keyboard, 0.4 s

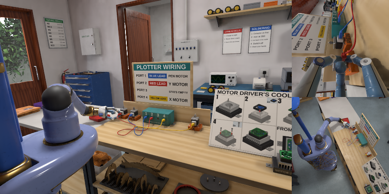R -225 432 1307, 99 12 2, -12 90 42, 13, tips 0 -4 140, 10 16 144, 18 -10 95. Base. Camera 485, -1 24 97, 100 6 0

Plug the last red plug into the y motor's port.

> r1 w4 q17 j1 x13
